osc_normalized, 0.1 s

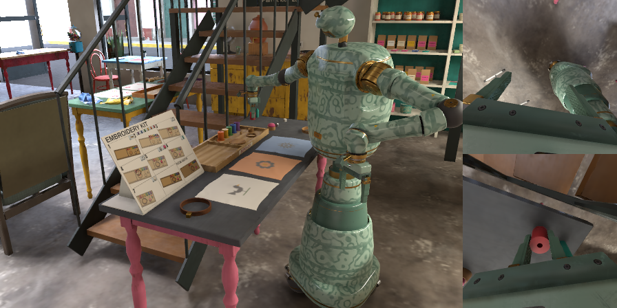R 104 -802 867, 0 1 -100, -27 -96 -1, 31. L 259 402 891, 0 0 -100, 0 -100 0, 110. Base. Camera 1123 1454 1520, -34 -88 -35, -93 37 -2

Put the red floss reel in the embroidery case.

[0.001, 0.000, 0.062, 0.000, 0.000, 0.000, 0.47, 0.000, 0.000, 0.000, 0.000, 0.000, 0.000, -1.00, 0.000, 0.000, 0.000]
